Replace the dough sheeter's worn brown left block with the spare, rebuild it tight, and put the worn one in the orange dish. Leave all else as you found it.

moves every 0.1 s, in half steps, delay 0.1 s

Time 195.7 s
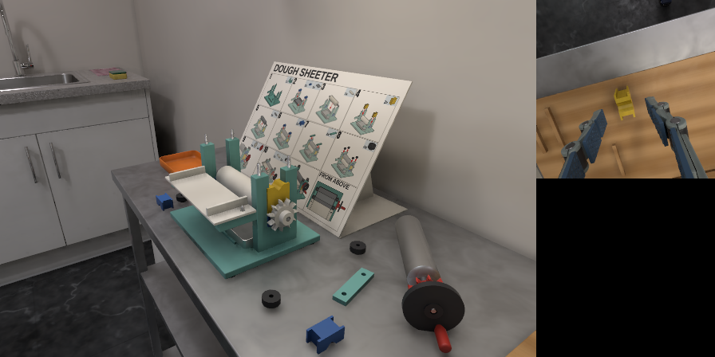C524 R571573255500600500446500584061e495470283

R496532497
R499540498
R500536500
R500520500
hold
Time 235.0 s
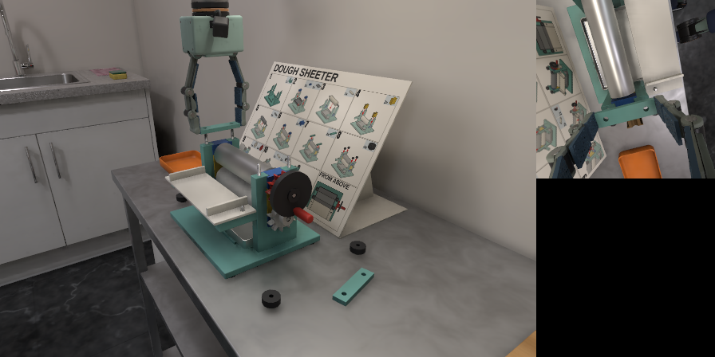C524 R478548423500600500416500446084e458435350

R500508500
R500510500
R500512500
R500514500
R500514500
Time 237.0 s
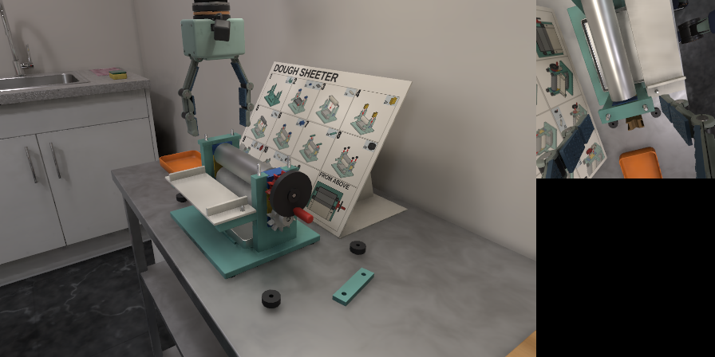C524 R479548421500600500416500446098e458434347

R558484428498498501500
R565486420498494501500
R570488417500490500500
R569488415500486500500
R571488414500482500500
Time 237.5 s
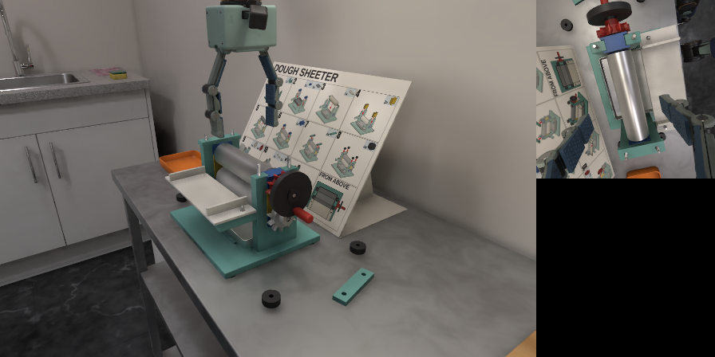C524 R494544403500600500418500442098e459430336

R570492417500480500500
R570498417500482500500
R572504416498482501500
R571518419498484501500
R569538427499492498500
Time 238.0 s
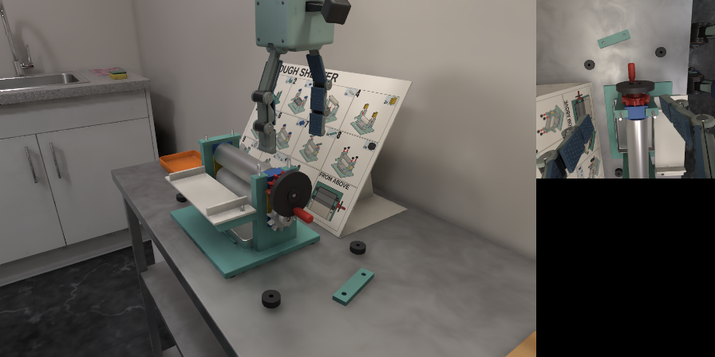C524 R515543376499600501431500428098e464429321

R561558438499498498500
R552576450
R543590462e557544491
R533600472
R524602482
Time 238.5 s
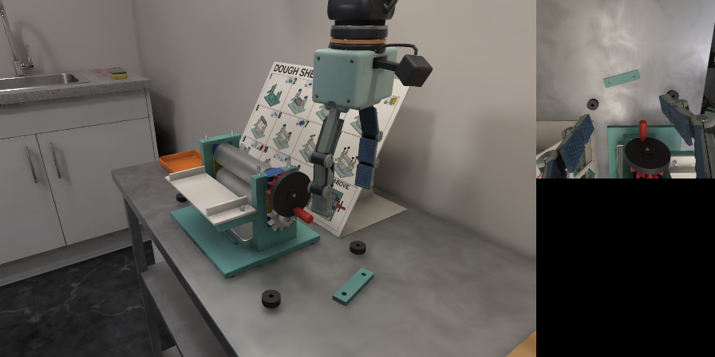C524 R528560362499600500433499426098e475437317

R515600489
R508584493
R503560498501500497500
R501534502
R500514500
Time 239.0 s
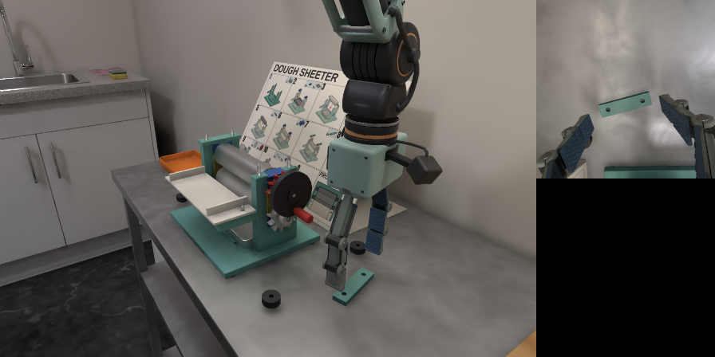C524 R532585359499600500433500426098e488451320

hold
hold
hold
hold
R500510500
R500520500
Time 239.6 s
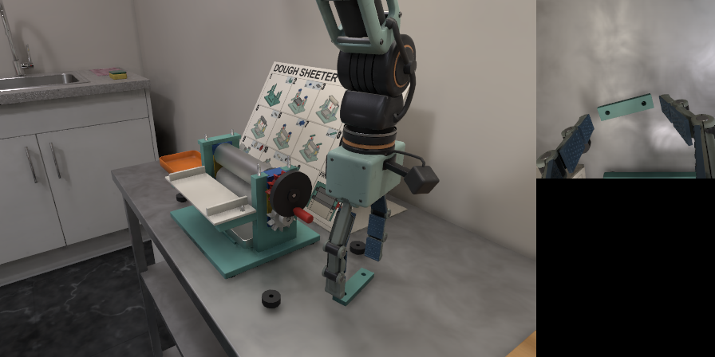C524 R532586359500600500433500426098e488451320

R500524500
R500520500
R500512500
hold
hold
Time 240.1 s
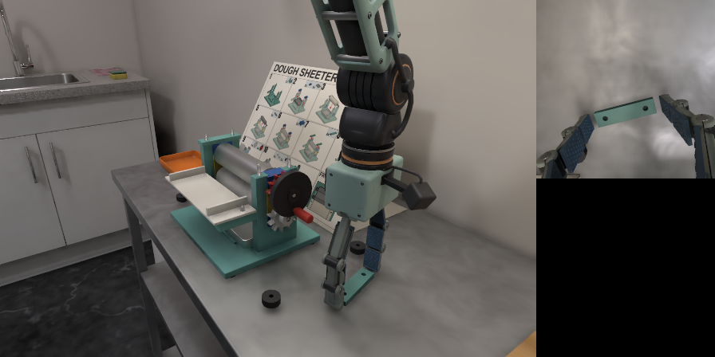C524 R532591359500600500433500426098e490454321

hold
R500500500500500500460
R500500500500500500460
R500500500500500500460
R500500500500500500460
R500500500500500500490
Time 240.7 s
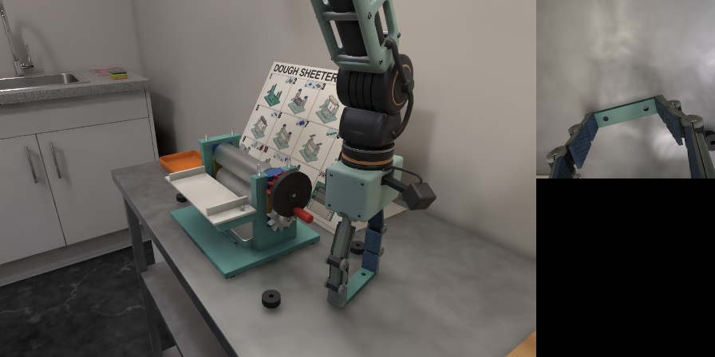C524 R532591359500600500433500426084e490454321

R500500500500500500490
R500490500500500500490
R500470500
R498442501500502500500
R496418500500506500500
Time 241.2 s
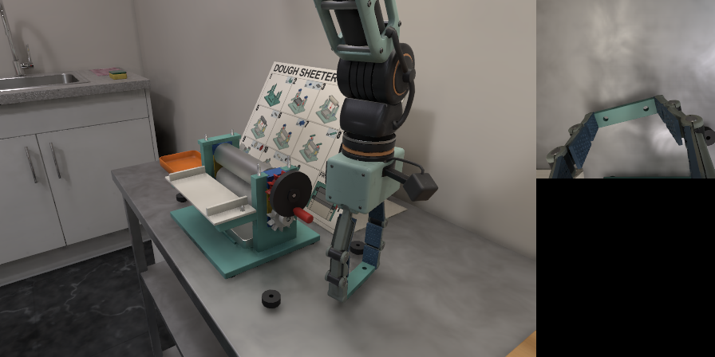C524 R532586359500600500433500426084e489452320

R495402503498510501500
R492396507498512501500
R485398513498512501500
R479394519500512500500
R467400528500510500500
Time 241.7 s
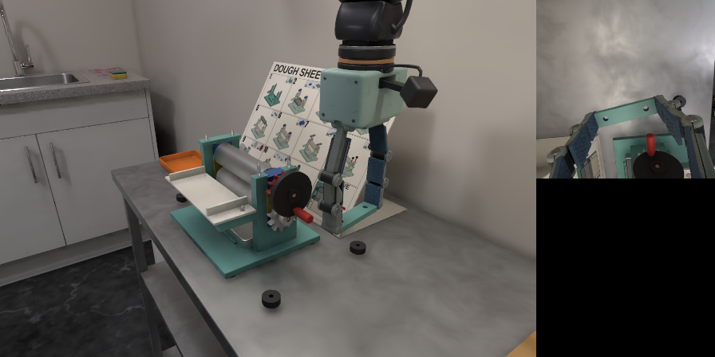C524 R529559361501600500426500433084e476438318

R454412537499510503500
R441434549499512503500
R430458560498512501500
R424484566498512501500
R425510563500510500500
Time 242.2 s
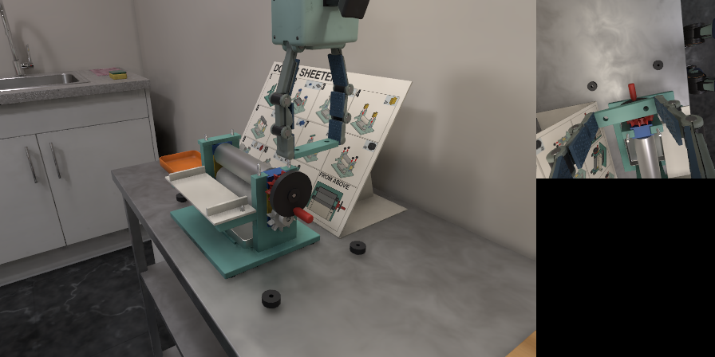C524 R514541374501600499419500442084e461427321

R444526548500506500500
R466530529501504502500
R485524513
R495510503
R498500501
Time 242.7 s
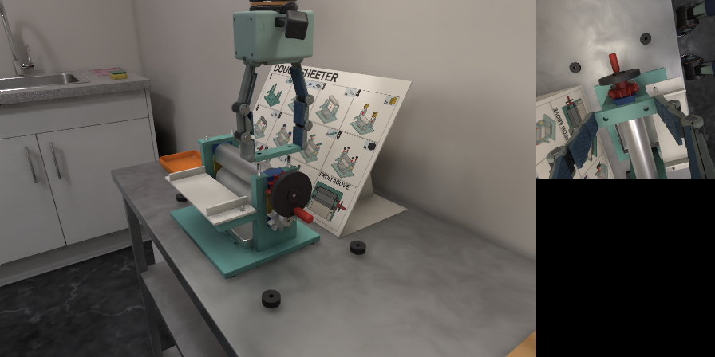C524 R504547384500600499416499446084e459428327

hold
hold
R502504499
R501510497
R499512498
R500510500503500501500
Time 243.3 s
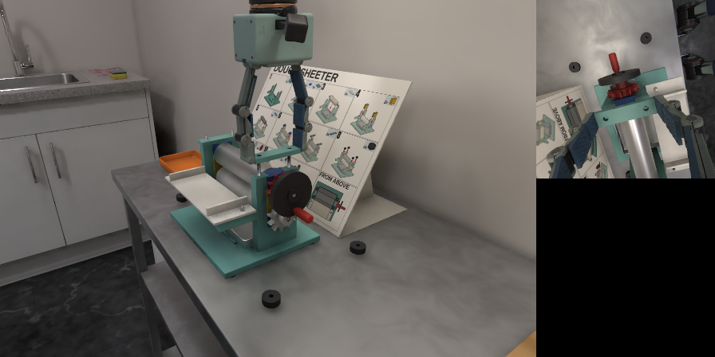C524 R504548384500600499416499445084e460428327

R500512500
R500514500
R500514500
R500514500
R500512500
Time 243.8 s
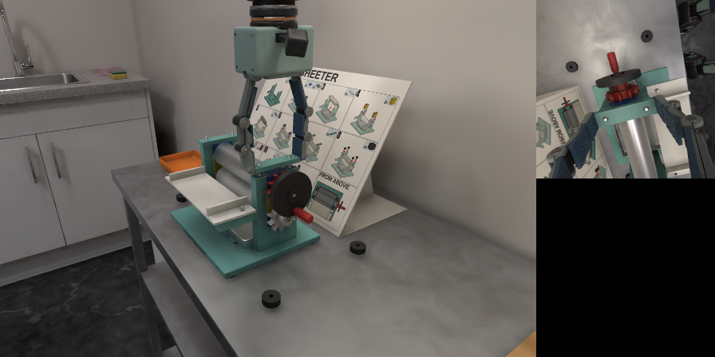C524 R504552384500600500416500445084e461429328

R500510500
R500506500
hold
hold
R500502500498500501514
hold
